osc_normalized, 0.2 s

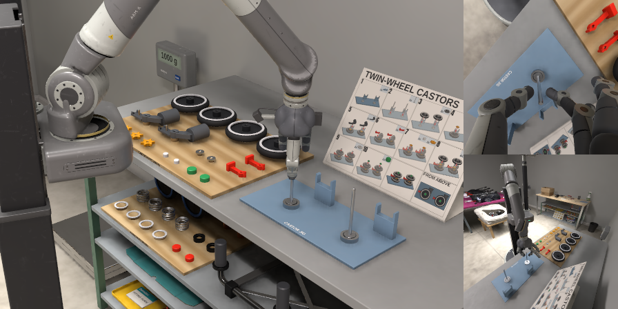R 561 -95 124, 3 6 -100, 43 90 7, 23, tips 0 -25 176, 30 102 173, 0 20 178, -30 102 173. Base. Camera -78 -1481 907, 29 85 -44, 95 -32 0

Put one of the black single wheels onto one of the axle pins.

[0.003, 0.007, 0.261, -0.008, 0.010, -0.036, 0.45, 0.000, -0.010, 0.000, 0.000, 0.055, -0.041, 0.000, 0.014, 0.000, 0.000, 0.055, -0.041, 0.000, 0.000, 0.000]
